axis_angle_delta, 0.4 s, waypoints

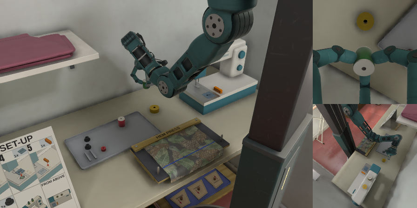R 521 -132 143, 0 0 -100, 8 100 0, 26, tips 0 -23 135, 18 10 136, -18 11 136. Base. Camera -260 671 771, 56 -62 -55, -75 -66 -2

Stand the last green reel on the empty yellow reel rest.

position: 0.0 -13.4 7.5; rotation: -0.04 0.01 -1.00 9.7; gripper: 1.2; thumb: 0.0 0.5 -0.3; index: -1.1 -0.6 -0.7; middle: 1.1 -0.6 -0.7
base: 0.0 0.0 0.0
